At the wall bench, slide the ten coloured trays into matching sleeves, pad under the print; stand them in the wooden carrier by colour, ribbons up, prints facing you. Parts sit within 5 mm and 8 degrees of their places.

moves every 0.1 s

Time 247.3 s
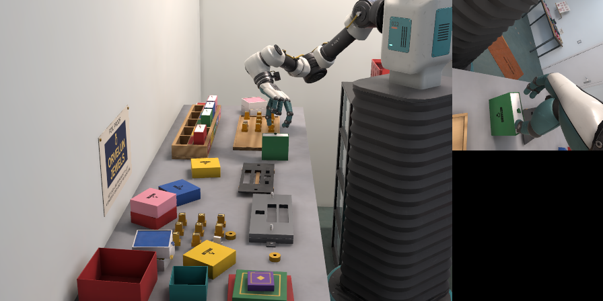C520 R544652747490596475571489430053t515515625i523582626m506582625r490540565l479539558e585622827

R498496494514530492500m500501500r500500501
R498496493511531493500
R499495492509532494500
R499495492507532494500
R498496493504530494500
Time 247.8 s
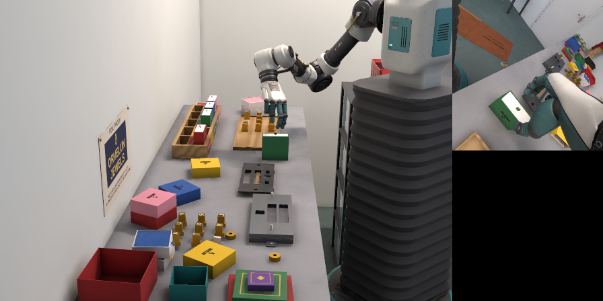C520 R543650744495600498522499403058t515511625i523583626m506583625r490540566l479539560e589629821

R498498494502525495500
R499501495501517497500
R500503496500510499500
hold
R501500499500501500500
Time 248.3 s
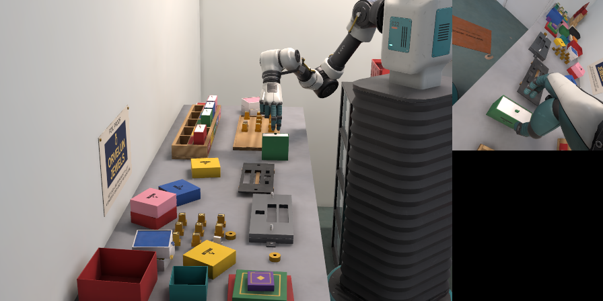C520 R542651742500600500494500400058t515511625i523583626m506583625r490540566l479539560e594633818

hold
hold
R501506500t500503500i500499500m500499500
R501514501t500508500i500497500m500496500r500500499l500501499
R502519500t500503500i500499500m500499500r500499500l500501500
R501518499t500507499i500496499m500496499r500500499l500500499
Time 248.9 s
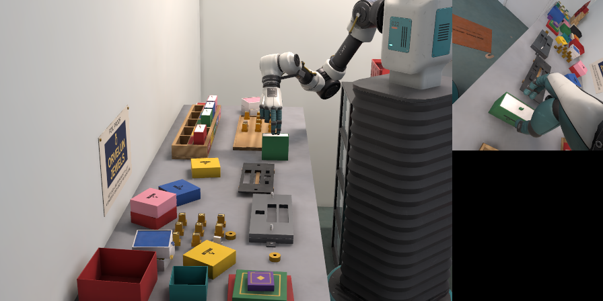C520 R542656743500600500494500400051t515516625i523581626m506581625r490540566l478539559e597634817

R501517499t500498500i500499500m500499500r500500501l501500501
R501514500t500497500
R501508499m500501500
hold
hold
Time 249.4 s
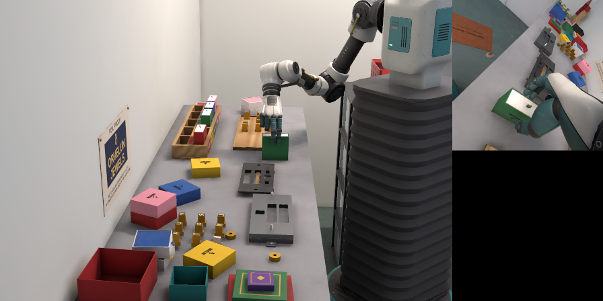C520 R543663743501600500494500400052t515513624i523580625m506580625r490540566l479539560e600637815

Rt500506500i500494500m500494500
Rt500512500i500488500m500488500
Ri500489500
Rt500505500i500498500m500499500r500500499l500500499
Rt501508498i500497499m500498499r500500497l500500498
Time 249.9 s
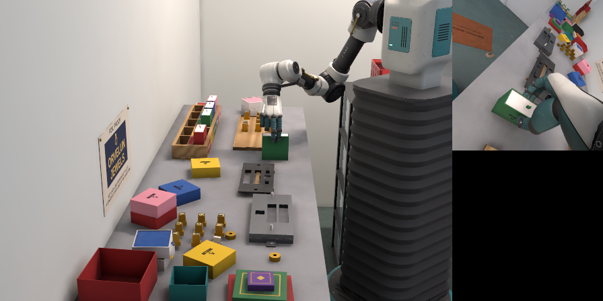C520 R543663743500600500494500400035t515522625i524571626m506572625r490540566l479539559e600637815

Rt501514496i499495498m500495498l500500497
Ri499493498r500500497
Rt501512497i499492498m500493498r500500497l501500497
Rr500500497
Rr500500497l501501498
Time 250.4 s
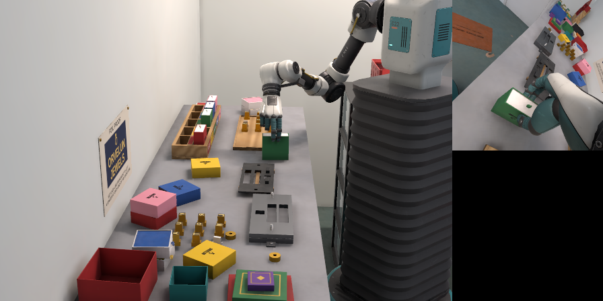C520 R543663743500600500494500400031t515525624i523571625m506571625r490540561l479540555e600637815

Rr500500497l500500498
hold
R501494499r500501497l500500498
R500486499
R497477501501502500500
R491471504502505500500t500512498r500501499l500501499
